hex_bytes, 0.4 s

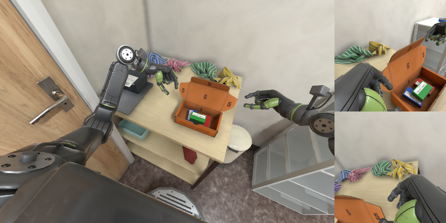R 327 380 358, -76 53 37, 44 1 90, 21, tips 15 21 124, 16 72 125, 6 43 75, -10 40 66, -22 39 60. L 18 380 431, 42 81 -41, -77 8 -64, 22, tips 15 -21 124, 15 -72 125, 6 -44 74, -10 -40 66, -22 -39 59. Base. Camera 1335, 0 78 62, 100 0 0

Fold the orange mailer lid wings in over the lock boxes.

8037FF803800800800C6D8008008008008008008008008008008008008008008007107837269BEA155B9C67800800800800800800800800800800800800800800800800800800
